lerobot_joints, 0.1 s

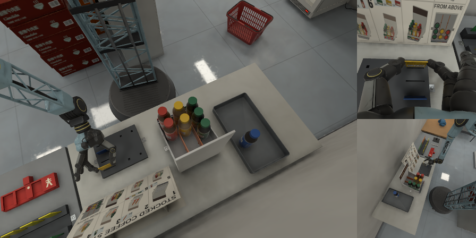R joints 27 83 4 107 -29 -57 78, 707 -149 80, 77 12 -63, 18 -98 2, 53, tips 0 -40 176, 30 111 168, 0 36 178, -30 111 167. Torso joints 813. Base. Camera 913 183 902, -38 5 -93, 24 97 -4
{"j1.pos": 27.2, "j2.pos": 82.6, "j3.pos": 4.0, "j4.pos": 106.5, "j5.pos": -29.5, "j6.pos": -56.6, "j7.pos": 78.4, "grip.pos": 35, "thumb_x.pos": 0.0, "thumb_y.pos": -40.1, "thumb_z.pos": 176.0, "index_x.pos": 30.3, "index_y.pos": 110.5, "index_z.pos": 167.9, "middle_x.pos": 0.0, "middle_y.pos": 36.5, "middle_z.pos": 178.1, "ring_x.pos": -30.3, "ring_y.pos": 110.9, "ring_z.pos": 167.5, "t1.pos": 813.3, "forward.pos": 0.0, "left.pos": 0.0, "turn_left.pos": 0.0}

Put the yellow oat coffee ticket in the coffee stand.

{"j1.pos": 26.5, "j2.pos": 81.3, "j3.pos": 4.8, "j4.pos": 110.2, "j5.pos": -27.6, "j6.pos": -58.5, "j7.pos": 76.5, "grip.pos": 25, "thumb_x.pos": 0.0, "thumb_y.pos": -33.5, "thumb_z.pos": 175.1, "index_x.pos": 30.3, "index_y.pos": 102.5, "index_z.pos": 172.9, "middle_x.pos": 0.0, "middle_y.pos": 26.2, "middle_z.pos": 176.2, "ring_x.pos": -30.3, "ring_y.pos": 102.8, "ring_z.pos": 172.5, "t1.pos": 812.7, "forward.pos": 0.0, "left.pos": 0.0, "turn_left.pos": 0.0}
